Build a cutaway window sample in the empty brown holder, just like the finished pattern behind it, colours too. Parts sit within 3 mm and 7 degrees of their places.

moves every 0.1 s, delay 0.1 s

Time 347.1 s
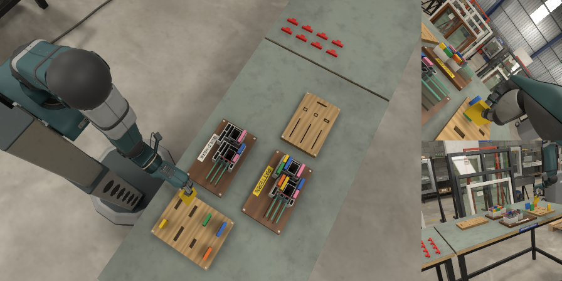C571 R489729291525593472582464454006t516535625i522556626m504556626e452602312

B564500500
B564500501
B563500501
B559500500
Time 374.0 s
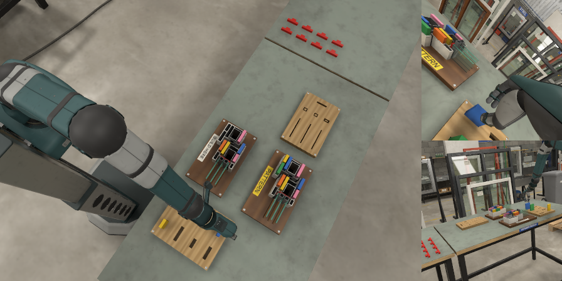C571 R519751259499600499586500448025t515527624i521567626m504567626e455622295

R499509499
hold
hold
Rt501506500i500494500m501494500
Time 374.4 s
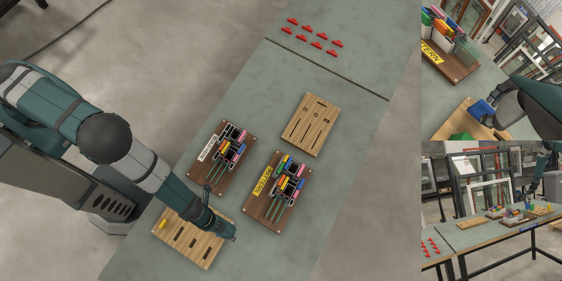C571 R519755259499600499586500449028t515526624i521568626m504568626e456626294

hold
Ri500494500m500494500
Rt500504500i500494500m500494500
Rt500504500i500494500m500494500
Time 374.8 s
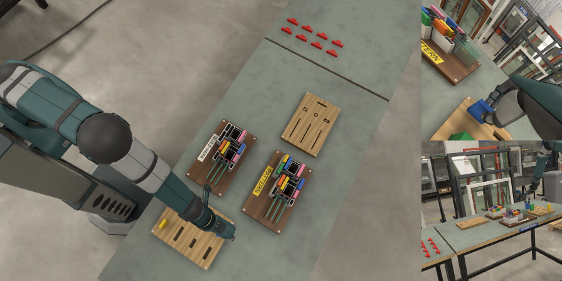C571 R519755259499600499586500449016t515531624i521562626m504562626e456626294

Rt500504500i500493500m500494500
Rt500504500i500493499m500494499
Rt500501499i500497499m500498499
Rt500506498i499496498m500498499
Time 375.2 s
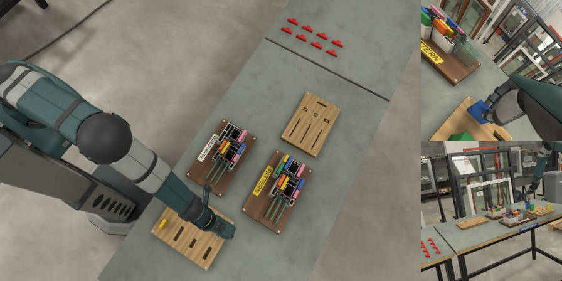C571 R519755259499600499586500449008t515533625i522556626m504556626e456626294

Rt501512496i499494497m500498498
R500499500t501515495i499492497m500496498
R500493501
R500486501t501513496
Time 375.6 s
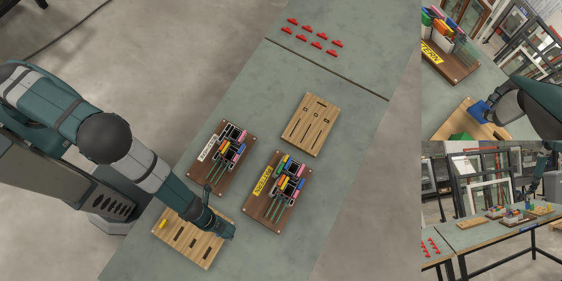C571 R519754259499600499586500449006t515535624i521556625m504556625e456625294

R500479500
R500473500
R499467500
R498462501
